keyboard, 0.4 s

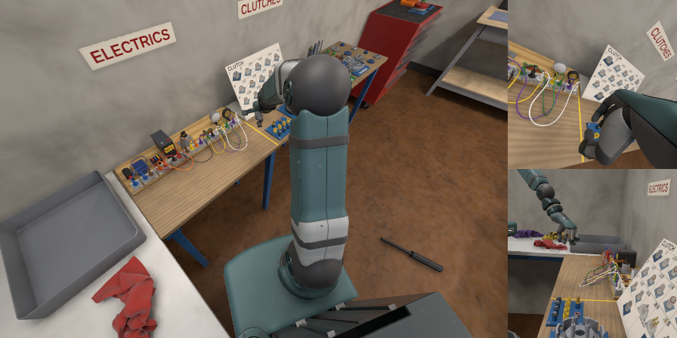R 19 589 684, 0 100 1, -16 0 99, 8, tips 18 30 107, 18 63 108, 7 43 74. Base. Camera 1629, 0 81 59, 100 0 0

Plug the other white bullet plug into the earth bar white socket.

> s1
